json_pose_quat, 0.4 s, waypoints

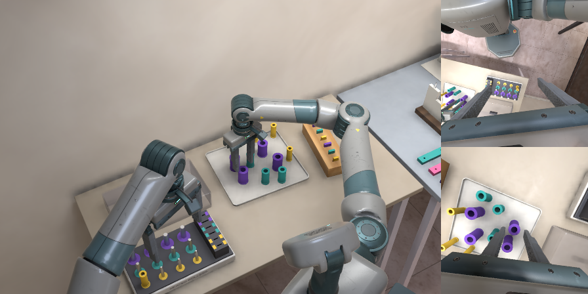R 602 -390 102, 0 1 -100, 21 98 1, 51. L 369 132 488, 0 0 -100, 0 100 0, 128. Base. Camera -198 573 1550, 46 -49 -74, -76 -65 -4
{"right": {"position": [0.602, -0.390, 0.102], "rotation": [0.000, -0.105, -0.994, -0.003], "gripper": 0.051}, "left": {"position": [0.369, 0.132, 0.488], "rotation": [0.001, -0.001, 1.000, 0.000], "gripper": 0.128}, "base": [0.000, 0.000, 0.000]}

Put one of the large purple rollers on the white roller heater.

{"right": {"position": [0.604, -0.390, 0.053], "rotation": [0.000, -0.106, -0.994, 0.000]}}
